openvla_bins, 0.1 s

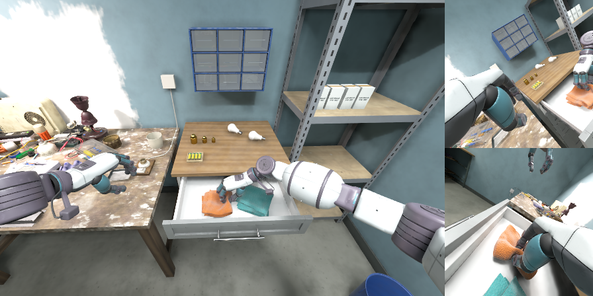R 23 241 787, -25 77 58, -97 -20 -16, 7, tips 25 45 153, 29 73 154, 6 71 153. L -321 106 556, 12 49 87, -26 86 -45, 36, tips 22 -30 153, 30 -86 154, 6 -87 154. Base. Head 0 37. Camera 1402, 0 -80 -60

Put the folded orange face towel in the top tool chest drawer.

129 127 128 129 131 124 17 128 121 129 128 134 129 128 132 128 128 128 128 128 128 128 78 128 128 128 128 128 128 128 128 128 128 128 128 128 128
